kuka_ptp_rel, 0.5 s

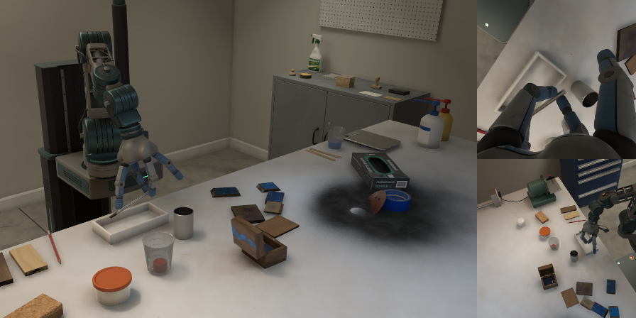R joints 28 -7 -18 135 -21 51 0, 485 -98 1006, 24 14 -96, 97 -9 23, 4, tips 0 -11 158, 102 0 154, 0 13 158, -96 0 157. Torso joints 581. Camera 1538 -798 1592, -66 66 -36, 69 72 4

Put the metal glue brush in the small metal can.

PTP_REL {A1 -1.37, A2 1.45, A3 -2.29, A4 0.21, A5 -0.70, A6 -2.49, A7 7.13}
GRIP(0.0)
SET_ring({ring_x 12.0, ring_y 0.0, ring_z 4.4})
